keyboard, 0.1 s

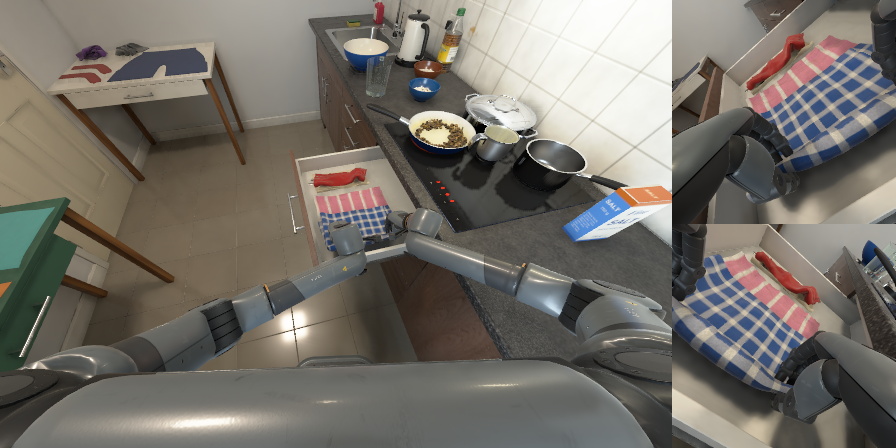R 204 704 447, 1 100 -4, -24 4 97, 12, tips 16 33 124, 25 63 124, 6 61 125, -14 60 121. L 24 700 408, 2 100 -3, 24 -3 -97, 20, tips 17 -28 124, 25 -65 125, 6 -65 125, -14 -65 121. Base. Head -2 55. Camera 1490, 0 82 57, 100 0 0

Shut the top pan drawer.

R> r2 s1 k1 z12 thumb 0 -5 0 index 1 6 0 middle 0 5 0 ring 0 6 0 L> d1 r2 k1 z9 thumb 0 5 0 index 1 -6 0 middle 0 -6 0 ring -1 -5 0
